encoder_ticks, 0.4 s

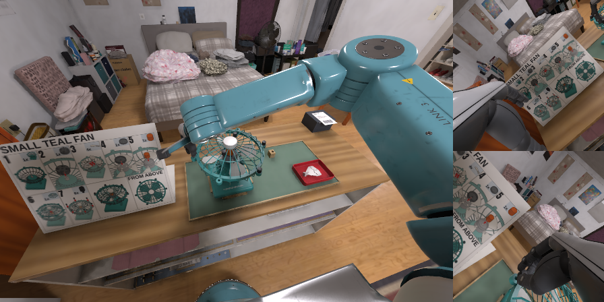R joints 113 18 -104 111 55 -73 91, 505 3 210, 9 2 -100, 98 20 9, 4, tips 15 37 124, 25 55 126, 6 56 125. L joints -6 64 69 138 89 -111 24, 300 426 317, 0 0 -100, -100 0 0, 96, tips 15 12 123, 21 -106 124, 4 -106 125. Torso joints 273. Base. Head -14 46. Camera 160 -20 550, 68 -17 -72, -25 -97 0
3329,2256,866,3316,2678,1221,3082,4,15,37,124,25,55,126,6,56,125,1984,2771,2829,3615,3063,782,2325,96,15,12,123,21,-106,124,4,-106,125,273,0,0,2048,1885,2569

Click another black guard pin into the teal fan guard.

3318,2253,861,3315,2664,1223,3088,0,18,52,119,22,45,122,6,49,122,1984,2771,2829,3615,3063,783,2325,96,15,12,123,21,-106,124,4,-106,125,273,0,0,2048,1885,2569
